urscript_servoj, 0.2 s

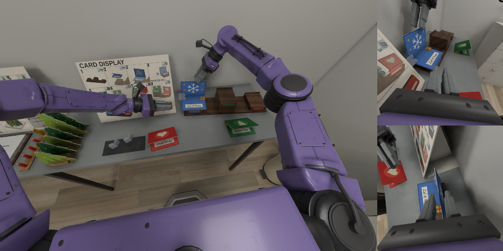R joints 100 22 76 39 -16 -97 141, 681 -151 167, 3 54 -84, 99 -12 -5, 24. L joints 128 21 23 99 76 -49 55, 547 19 127, 16 -91 -38, -99 -16 -4, 12. Torso joints 693. Base. Camera 120 -12 576, 55 -9 -83, -16 -99 0
servoj([1.7435, 0.3842, 1.3348, 0.6801, -0.2766, -1.6918, 2.4584]) # right
rq_move(189) # right
servoj([2.2345, 0.3594, 0.3975, 1.7282, 1.3181, -0.8530, 0.9584]) # left
rq_move(222) # left
set_torso([0.693])
set_base([0.000, 0.000, 0.0000])

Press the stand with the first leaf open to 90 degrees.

servoj([1.7593, 0.3863, 1.3343, 0.6603, -0.2539, -1.7309, 2.4671]) # right
servoj([2.2340, 0.3591, 0.3975, 1.7273, 1.3178, -0.8533, 0.9592]) # left
set_base([0.000, 0.000, -0.0001])
